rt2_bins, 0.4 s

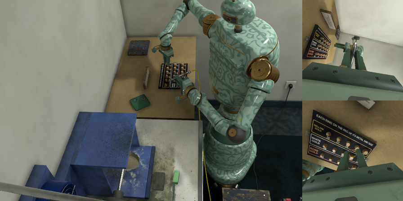R 270 -435 95, 1 0 -100, 20 -98 0, 24. L 338 -132 218, 15 -99 -1, 0 -1 100, 15. Base. Camera 851 1018 1358, -20 -67 -72, -92 38 -10

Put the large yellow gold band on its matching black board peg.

0 115 115 99 128 128 128 255 128 128 128 128 128 128 255 128 128 128
